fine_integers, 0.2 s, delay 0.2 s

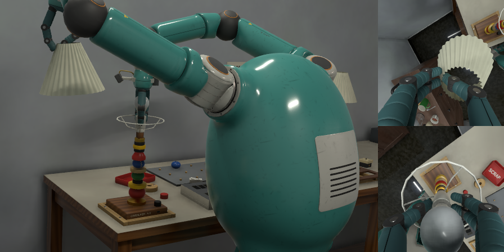R 368 149 292, 1 0 -100, 76 -65 0, 33, tips 0 -24 145, 12 25 146, -12 25 146. L 390 424 502, 13 17 -98, -61 -76 -22, 0, tips 0 9 145, 12 -6 147, -12 -6 147. Base. Camera -885 1181 601, 70 -69 -19, -69 -72 7
36802,14915,29241,28516,13180,93,3275,0,-2444,14485,1151,2541,14611,-1151,2541,14611,39039,42366,50232,-27676,9715,-984,0,0,874,14525,1151,-590,14674,-1152,-597,14660,0,0,0

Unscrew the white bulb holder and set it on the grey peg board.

36804,14889,28900,28521,13183,92,2990,0,-2302,14528,1151,2199,14632,-1152,2167,14612,39051,42374,50221,-27680,9719,-973,0,0,90,14159,1152,63,14383,-1151,-45,14414,-9,-4,0
